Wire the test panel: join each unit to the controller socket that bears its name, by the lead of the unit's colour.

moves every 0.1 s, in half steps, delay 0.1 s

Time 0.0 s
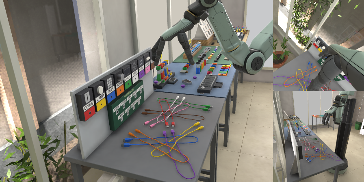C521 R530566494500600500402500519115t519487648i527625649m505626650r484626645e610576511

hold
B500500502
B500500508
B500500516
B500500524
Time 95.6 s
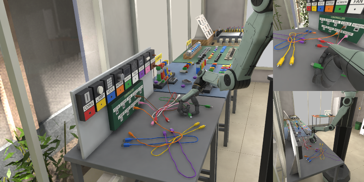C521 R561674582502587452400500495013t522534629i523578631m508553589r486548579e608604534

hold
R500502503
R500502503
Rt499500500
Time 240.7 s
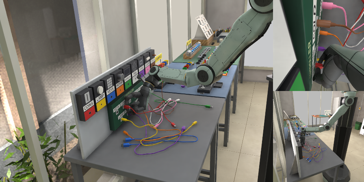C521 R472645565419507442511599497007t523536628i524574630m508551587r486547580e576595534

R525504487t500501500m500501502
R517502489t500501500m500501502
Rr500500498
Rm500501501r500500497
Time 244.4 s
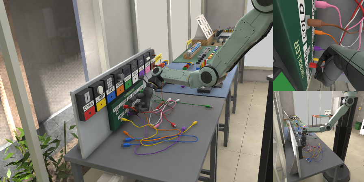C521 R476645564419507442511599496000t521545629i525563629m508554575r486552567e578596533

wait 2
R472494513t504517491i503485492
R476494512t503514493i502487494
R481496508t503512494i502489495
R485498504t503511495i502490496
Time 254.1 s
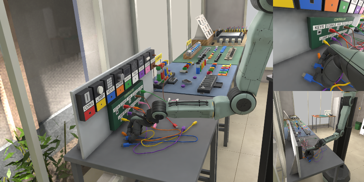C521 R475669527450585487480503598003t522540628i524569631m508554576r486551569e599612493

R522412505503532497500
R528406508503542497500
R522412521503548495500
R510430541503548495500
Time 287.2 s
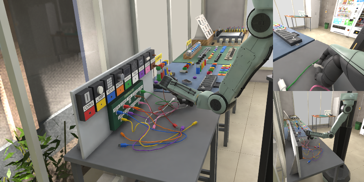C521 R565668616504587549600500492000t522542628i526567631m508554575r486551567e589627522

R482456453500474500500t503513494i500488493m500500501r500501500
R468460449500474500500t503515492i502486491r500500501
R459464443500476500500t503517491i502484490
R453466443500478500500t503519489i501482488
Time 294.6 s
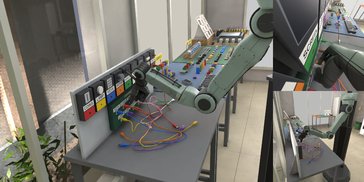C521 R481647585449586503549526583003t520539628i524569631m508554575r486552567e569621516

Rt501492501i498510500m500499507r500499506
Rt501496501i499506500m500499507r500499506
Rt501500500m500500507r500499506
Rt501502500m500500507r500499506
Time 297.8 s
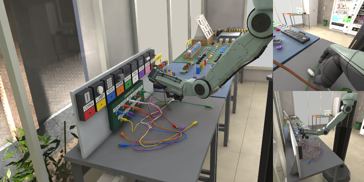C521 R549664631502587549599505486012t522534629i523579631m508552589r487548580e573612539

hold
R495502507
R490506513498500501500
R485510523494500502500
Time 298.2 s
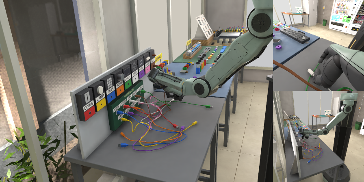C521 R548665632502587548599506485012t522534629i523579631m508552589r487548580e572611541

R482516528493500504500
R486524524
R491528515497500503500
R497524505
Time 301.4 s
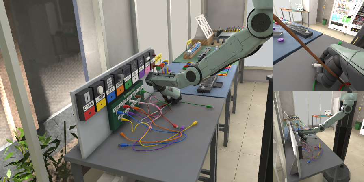C521 R545674637502590544599505484000t520542627i525567630m508554575r486551567e566600550

R510486502
R521476506
R533470509500496500500
R544464513500494500500
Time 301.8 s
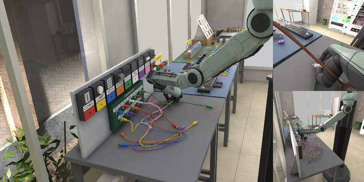C521 R548669638502590544599505485000t520542627i525567630m508554575r486551567e570605548

R547454513502490499500
R542444507500484497500
R530438496501480494500
R519432485501476494500
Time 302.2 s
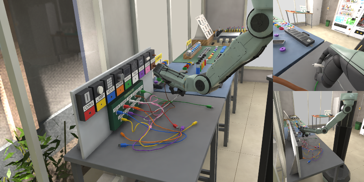C521 R557658640498590544600504495000t520542627i525567630m508554575r486551567e579613542

R507430476501472494500
R490430466501468494500
R473432455502464496500
R460434445502460499500
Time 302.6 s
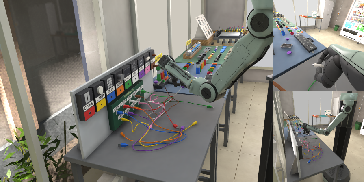C521 R557643634491590543598501518000t520542627i525567630m508554575r486551567e583620534

R453438440502460499500
R448442439500460500500
R445446442499458498500
R437452443500458500500
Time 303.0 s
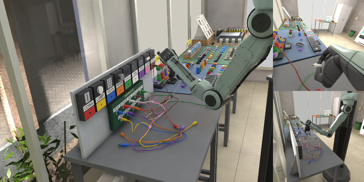C521 R546629620479590539588500547000t520542627i525567630m508554575r486551567e583624525

R429462445500460500500
R423470447500462500500
R418474451498462501500
R413480457500466503500
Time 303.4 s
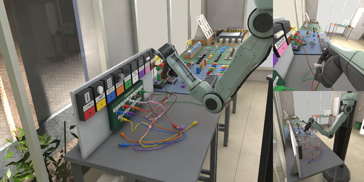C521 R530621608469590531570499571000t520542627i525567630m508554575r486551567e580624521

R411488467503474503500
R408498480504482505500
R408506493504490507500
R422508502502496506500
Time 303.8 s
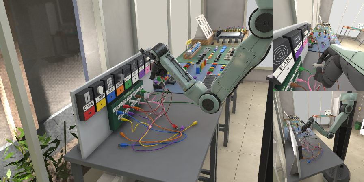C521 R509619601462589527556499583000t520542627i525567630m508554575r486551567e573621520

R441510507501498504500
R464506509
R479504507
R491500505501500502500
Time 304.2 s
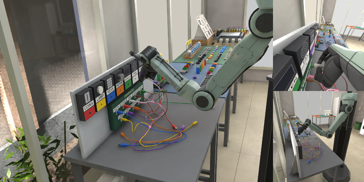C521 R498621603460588527555500583000t520542627i525567630m508554575r486551567e569619521

hold
hold
R502500499
hold
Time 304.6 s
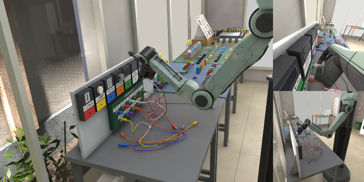C521 R497621603459587527555500583000t520542627i525567630m508554575r486551567e568619521

hold
R495502504503496503500
R491504505502494506500
R489502506502494506500
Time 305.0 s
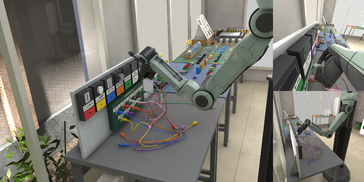C521 R496621604458587528554499584000t520542627i525567630m508554575r486551567e569619521

R486500509503494503500
R485502507
R487500506501500502500
R493500504
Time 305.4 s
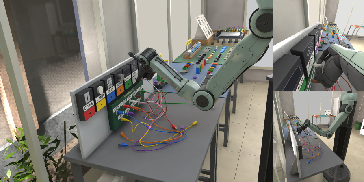C521 R493622605455585527551500586000t520542627i525567630m508554575r486551567e569619521

R494500502
hold
hold
hold
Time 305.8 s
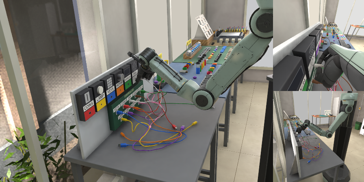C521 R493622606455585527551500586000t519542627i525567630m508554575r486551567e569618522

R493500501t507522488i504478485
R490500500501500502500t507523488i504477485
R484502503503500503500
R480502504504500505500
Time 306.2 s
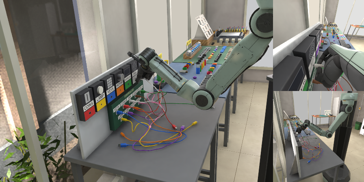C521 R492621606454584528552500586000t519542627i525567630m508554575r486551567e569618521

R477502501
R474502500500498503500
R471502503
R474502503
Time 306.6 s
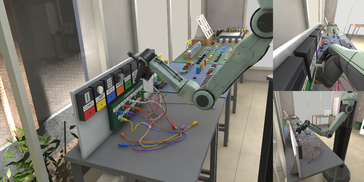C521 R491621606452582529552500585000t518543627i525568630m508554575r486551567e569618521

hold
hold
R482500500502498499500t507518491i504480488
R484500500t507514494i503483491r500501500
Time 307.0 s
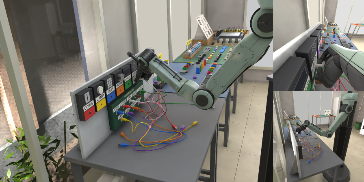C521 R490622607451582529552500585000t517543626i525568630m508554575r486551567e568618521

R490500498t506511496i502486493
R496502498t506509497i502488494
R499502498t505508498i502489495
R500502497t504507497i502490495
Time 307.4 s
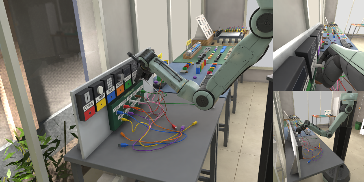C521 R491621606451582530552500586000t518542627i524568631m508554575r486552567e569619521

R500500497t504507498i502491496
Rt503506498i502492496
hold
Ri501492496
Rt502505498i501494497
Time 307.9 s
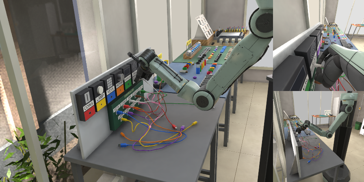C521 R491622606452582529551500586001t520541628i525568631m508554575r486552567e569619521

Rt500502499i500498499
Rt500499500i500501500
hold
Rt500499500
Rt500499500i500501500
Rt501497500i500503500
Rt501493500i499508499m500499504r500498504
Rt502495501m500498508r500498506
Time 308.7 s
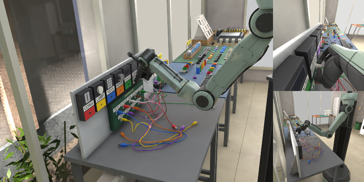C521 R491622606452582529551500586005t520539628i525571632m508554575r486552567e569619521

Rt502498500i499504499m500498509r500499506
Rt501502500m500500508r500499507
Rt501502500i500499500m499500506r500499506
Rr500498505
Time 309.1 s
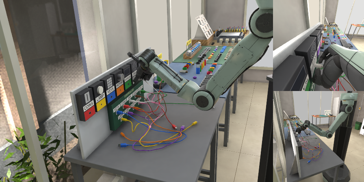C521 R491622606452582529551500586011t522535628i524578631m508552585r486550575e569619521

R504498499m500500502
R509492495i499500500
R520484489
R530478483500498500500
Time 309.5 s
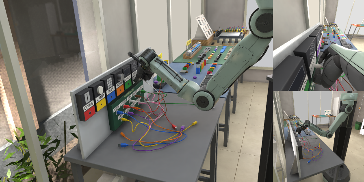C521 R492620605452582529551500586009t522536629i523577631m508552589r487548579e570620520

R540474473499488498500
R544478459499474498500
R546498446499456498500
R544520438497442497500
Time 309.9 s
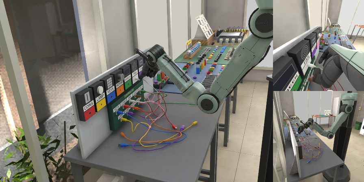C521 R500616599449583524542500591010t522536629i523577631m508552589r487548580e576623518

R538540435499434496500
R528556436499430496500
R515566436499430496500
R506570435500430497500
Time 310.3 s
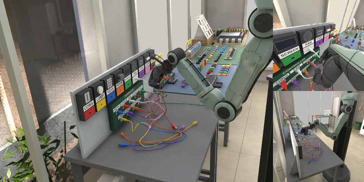C521 R508626582448585495489500599010t522536629i523577631m508552589r487548580e597632509

R503572435500430497500
R508572437500430497500
R513574437500430497500
R516574440500430497500
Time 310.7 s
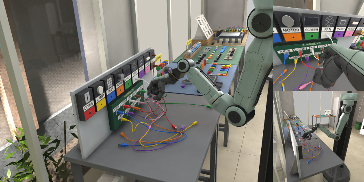C521 R510639568458587473445500584010t522536629i523577631m508552589r487548580e604634505

R515570443502434499500
R514564447502440499500
R511550463502454499500
R507532476502470499500
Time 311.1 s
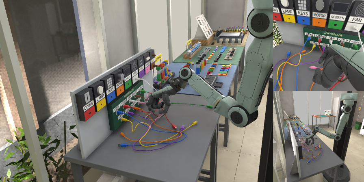C521 R514656554479588457410500543010t522536629i523577631m508552589r487548580e606634505

R504516489499486498500
R500504497499496498500
hold
hold
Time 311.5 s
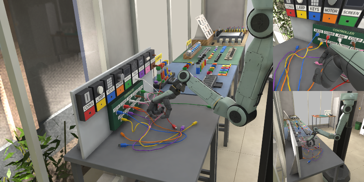C521 R515659552484588456406500534010t522536629i523577631m508552589r487548580e605634506

R505508496
R506516492
R511526488503498500500
R513530487
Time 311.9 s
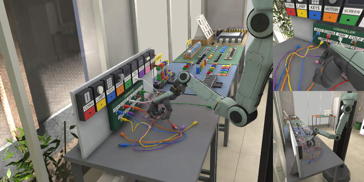C521 R516661551484588456406500534010t522536629i523577631m508552589r487548580e607635503

R507532489
R496528495502500499500
R484522503
R474514509
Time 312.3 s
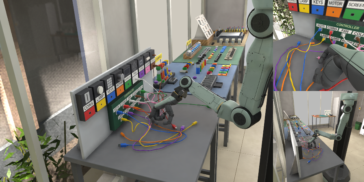C521 R517667549485589457406500533010t522536629i523577631m508552589r487548580e608635502

R465506514
R461502516
R461500516
R465502514
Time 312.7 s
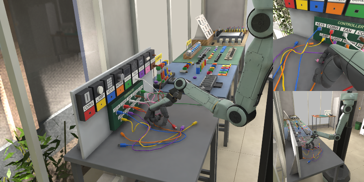C521 R510669552485589457406500533010t522536629i523577631m508552589r487548580e604634506

R470506511
R478512508
R488516505
R497518500
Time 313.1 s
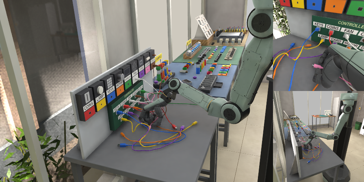C521 R503672554485589457406500533010t522536629i523577631m508552589r487548580e599632510

R500512500
R500510500
hold
hold
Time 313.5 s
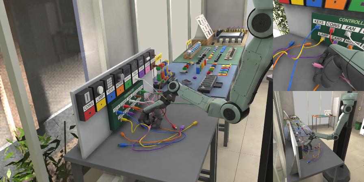C521 R503674554485589457406500533009t523536628i523577630m508552589r487548580e599633510

Rt499501500i500498500
Rt500504500i501495500
hold
Ri501495500
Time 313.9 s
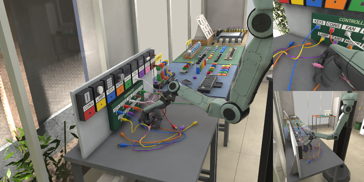C521 R503674554485589457406500533005t523539628i524573631m508552589r487548579e599633510

Ri500495500
Rt499501500i500495500
R502502499t499502500i499500500
Rt500506497i501493496m500500499r500501499
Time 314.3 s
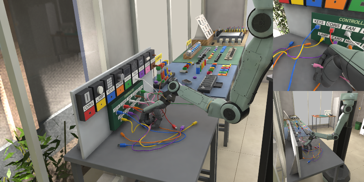C521 R503674554485589457406500533002t523540628i524569631m508552589r487548579e599633510

Rt501515493i503485492m500500496r500500497
Rt502520489i504480488r500500496
Rt502518491i504482490m500500496
Rt502521489i504481489m500500496r500500497
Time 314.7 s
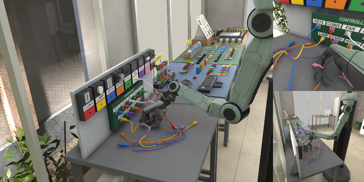C521 R503674554485589457406500533000t523541628i525567629m508552585r487548576e599633510

Rm500500496r500500497
Ri504481488m500500496r500500497
Rm500500496r500501497
hold
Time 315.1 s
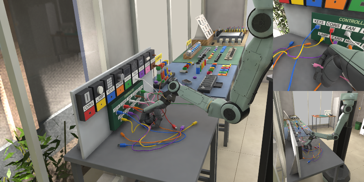C521 R503674554485589457406500533000t523542628i525567630m508552579r487549572e599633510

R502502499i504480488m500501497r500501497
R505500496500498500500
R511494491
R520486483500496500500i504481488m500501499r500501498
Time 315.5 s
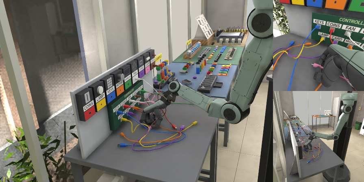C521 R504673554485589457405500533000t523541629i525567630m508553577r486550569e600633509

R529480479500492500500t502517491i503484491m500501498
R535476474500490500500t501513494i502488494m500501498r500501498
R540472467499486498500t501514493i502487493r500502499
R539466460497484500500t502516492i503485492
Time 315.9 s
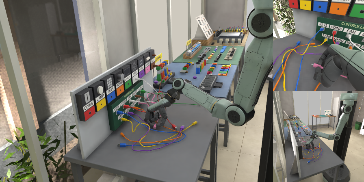C521 R511669549488589457404500527000t522541629i525567631m508554575r486551567e603634506

R534464454498482501500t502519490i503483490m500500501
R532464448500480500500t503521489i504481488
R524466441499482498500t503523487i504479486
R512474436499488498500r500499501
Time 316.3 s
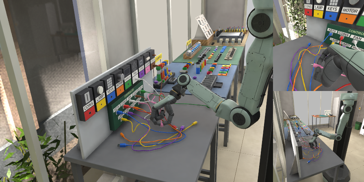C521 R518661538493589456401499514000t522542629i526567631m508555575r486552567e607635502

R502484433499492498500
R497490433
R492492434
R491492435
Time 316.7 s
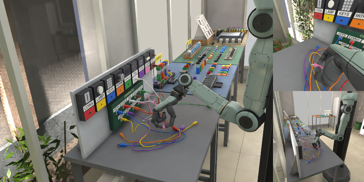C521 R519658521496589455400500509000t522542629i525567631m508555575r486551567e612636495

R493494444
R495496460498500501500t503520489i504481488
R498498478
Rt502516492i503485492m500500499r500501499
